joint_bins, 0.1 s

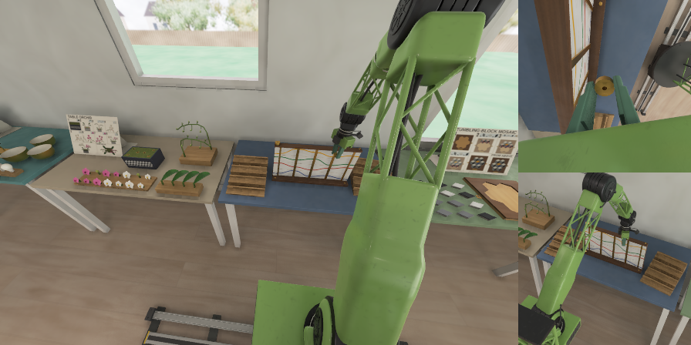R joints 10 35 108 0 37 -124, 796 -125 999, 0 1 -100, -91 -40 0, 28. Torso joints 663. Base. Camera 22 204 1588, 71 8 -70, 11 -99 0

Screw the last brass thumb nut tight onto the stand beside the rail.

132 127 121 128 137 112 47 128 128 128 128
